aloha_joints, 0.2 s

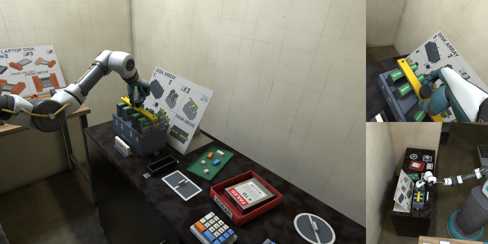R joints 50 21 67 18 -80 -4, 642 -413 194, -1 0 -100, 100 -8 -1, 40, tips 15 19 124, 24 75 125, 7 75 125, -9 40 64, -21 39 59. Torso joints 381. Base. Camera -210 -887 638, 84 26 -48, 32 -95 6
[0.871, 0.369, 1.161, 0.310, -1.396, -0.076, 0.42, 0.015, 0.019, 0.124, 0.024, 0.075, 0.125, 0.007, 0.075, 0.125, -0.009, 0.040, 0.064, -0.021, 0.039, 0.059, 0.381, 0.000, 0.000, 0.000]

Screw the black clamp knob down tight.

[0.980, 0.436, 0.985, 0.619, -1.438, -0.563, 0.41, 0.015, 0.021, 0.124, 0.024, 0.072, 0.125, 0.007, 0.072, 0.125, -0.009, 0.040, 0.065, -0.021, 0.039, 0.059, 0.381, 0.000, 0.000, 0.000]
